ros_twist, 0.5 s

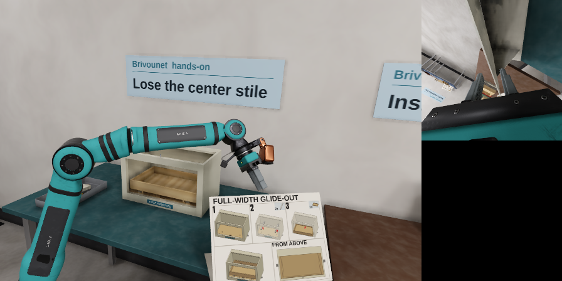R 293 -782 291, -29 -54 -79, 82 29 -50, 36. Base. Camera -608 -729 687, 96 15 -26, 16 -99 4

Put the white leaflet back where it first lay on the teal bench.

twist: {linear: {x: -0.019, y: -0.037, z: -0.052}, angular: {x: -0.02, y: 0.01, z: 0.00}}
gripper: {position: 0.036}
cmd_vel: {linear: {x: 0.000, y: 0.000}, angular: {z: 0.000}}
